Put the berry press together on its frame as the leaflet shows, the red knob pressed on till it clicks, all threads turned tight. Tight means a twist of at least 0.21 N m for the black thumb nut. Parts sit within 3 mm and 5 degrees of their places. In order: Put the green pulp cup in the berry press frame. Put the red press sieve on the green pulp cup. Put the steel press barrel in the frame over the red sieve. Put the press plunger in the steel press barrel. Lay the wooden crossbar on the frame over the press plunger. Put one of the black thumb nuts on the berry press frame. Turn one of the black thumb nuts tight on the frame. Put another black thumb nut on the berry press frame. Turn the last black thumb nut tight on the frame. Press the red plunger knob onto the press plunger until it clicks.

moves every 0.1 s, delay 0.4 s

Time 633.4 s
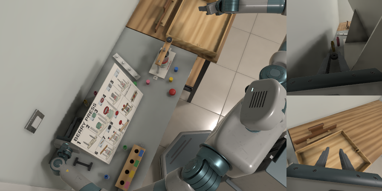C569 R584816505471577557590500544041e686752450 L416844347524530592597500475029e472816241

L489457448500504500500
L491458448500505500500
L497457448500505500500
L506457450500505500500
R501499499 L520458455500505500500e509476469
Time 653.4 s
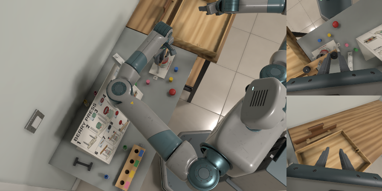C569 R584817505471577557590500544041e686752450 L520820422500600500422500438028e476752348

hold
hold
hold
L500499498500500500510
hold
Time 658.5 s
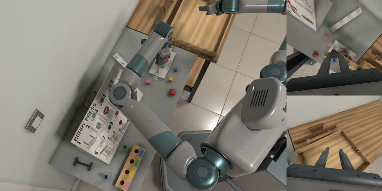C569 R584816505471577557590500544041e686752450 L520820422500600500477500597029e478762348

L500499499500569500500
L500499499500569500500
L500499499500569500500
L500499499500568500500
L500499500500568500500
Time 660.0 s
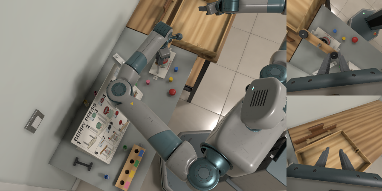C569 R584817505471577557590500544041e686752450 L519820421500600500525500403029e476754348

L501499499500568500500
L501499498500569500500
L501499498500569500500
L500499498500565500500
L500499498500546500500
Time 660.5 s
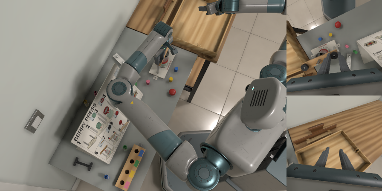C569 R584817505471577557590500544041e686752450 L520820422500600500429500430029e476752348

hold
hold
hold
hold
hold
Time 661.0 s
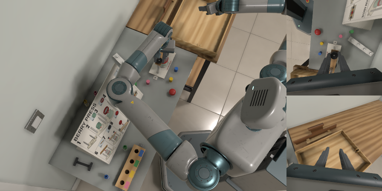C569 R584817505471577557590500544041e686752450 L520820422500600500401500512029e476751348

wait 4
L499499497500500500510
hold
hold
hold
L501499499500488500500
L501499499500466500500
L501499499500446500500e503505503
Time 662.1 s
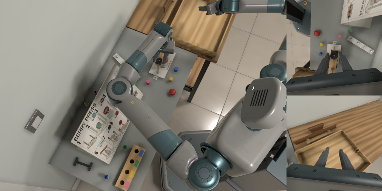C569 R584817505471577557590500544041e686752450 L519820421500600500401500515039e476751348

L500499499500435500500
L500499498500432500500
L500498498500431500500
L500499498500431500500
L500499499500431500500
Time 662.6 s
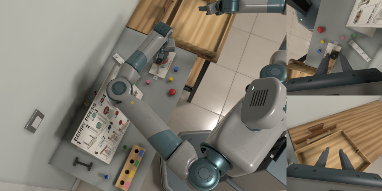C569 R584817505471577557590500544041e686752450 L520820421500600500402500482039e476751348

L500499499500431500500e502507501
L501499499501432500500
L501499498501432500500
L500499498500432500500
L499499498500431500500
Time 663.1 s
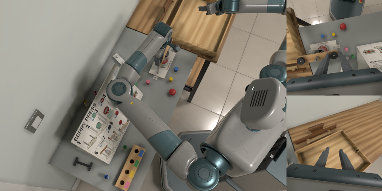C569 R584817505471577557590500544041e686752450 L519820421500600500466500406039e476752348

L500499499500431500500
L500499499500431500500
L501499499500431500500
L500499498500431500500
L501499498500432501500
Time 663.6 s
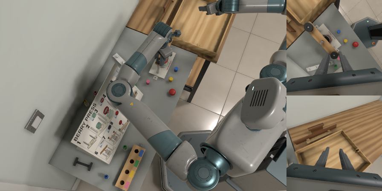C569 R584817505471577557590500544041e686752450 L519820421500600500563500423039e476755348

L500499498500432501500e503510501
L500499499500432501500
L500499499501431500500
L500499498501431500500
L500499498500431500500
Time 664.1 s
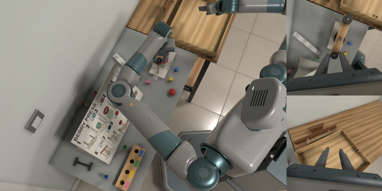C569 R584817505471577557590500544041e686752450 L519820421500600500599500516039e477756348

L500499498500432500500
L501499499500432500500
L501499499500431500500
L500499498500443500500
L500499498500466500500
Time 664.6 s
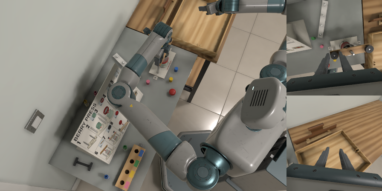C569 R584817505471577557590500544041e686752450 L519820421500600500536500593039e477760347

hold
hold
hold
L500499499500500500500
L500499499500500500461
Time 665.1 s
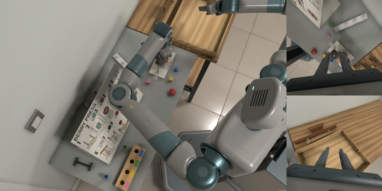C569 R584817505471577557590500544041e686752450 L519820421500600500449500586039e478763347

hold
L500499498
hold
L500499498500512500500
L500499498500534500500
L500499498500555500500
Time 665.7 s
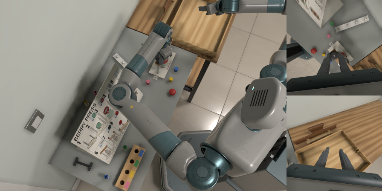C569 R584817505471577557590500544041e686752450 L520820421500600500447500585029e478763348

L500499498500565500500
L500499498500568500500
L500499498500568500500
L500499498500569500500
L500499498500569500500
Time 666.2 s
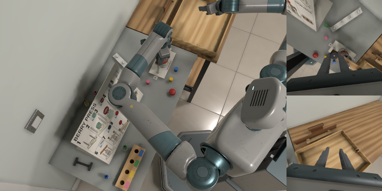C569 R584817505471577557590500544041e686752450 L519820421500600500477500597028e478762348

L500499498500569500500
L500499498500569500500
L500499498500569500500
L500499497500568500500
L499499497500568500500
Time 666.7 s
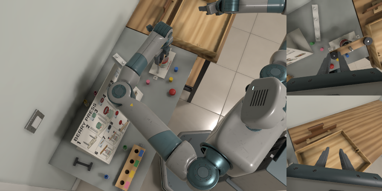C569 R584817505471577557590500544041e686752450 L520820422500600500572500569028e477758348

L499499497500569500500
L499499497500569500500
L499499497500569500500
L499499498499568500500
L499499498499568500500
